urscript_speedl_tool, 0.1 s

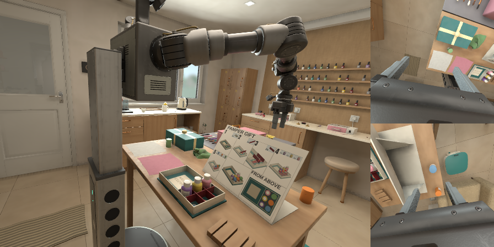R 477 159 800, 0 100 -1, 83 1 56, 65. L -169 -62 1381, 0 100 0, 61 0 -79, 110. Base. Camera 466, 2 22 97, 100 -8 0

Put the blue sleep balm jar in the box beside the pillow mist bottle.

speedl(in_tool([-0.008, 0.001, 0.179, 0.00, 0.00, 0.00]), a=5) # right
rq_move(104) # right
speedl(in_tool([0.000, 0.000, 0.000, 0.00, 0.00, 0.00]), a=5) # left
rq_move(0) # left
set_base([0.000, 0.000, 0.00])
